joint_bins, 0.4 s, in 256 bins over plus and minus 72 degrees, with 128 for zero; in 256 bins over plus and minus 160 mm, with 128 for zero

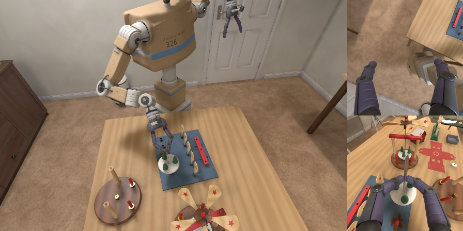R joints -8 44 7 114 -20 -56 154, 461 -507 238, 76 -31 -57, -38 -92 0, 0, tips 0 -9 145, 0 8 146. L joints 6 136 26 144 -46 29 -109, 290 301 459, 33 -11 -94, -23 -97 3, 126, tips 0 75 146, 0 -74 147. Torso joints 601. Base. Camera 811 -807 920, -49 50 -71, 74 67 -3

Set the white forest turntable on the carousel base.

122 123 160 123 101 139 131 0 128 128 128 128 128 128 128 128 128 128 128 128 128 255 128 128 128 128 128 128 128 128 128 128
